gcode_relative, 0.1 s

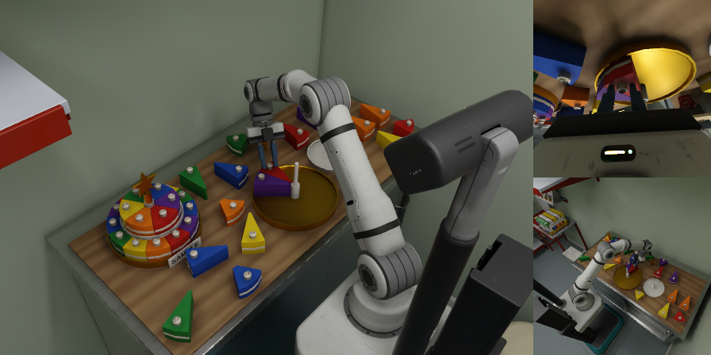R 567 -149 988, -45 25 -86, -49 -87 1, 26. Base. Camera -180 646 1941, 51 -53 -68, -72 -69 0

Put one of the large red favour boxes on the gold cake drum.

G91 G1 X-0.3 Y-0.3 Z2.3 A0.0 B0.0 C0.0 S33.0
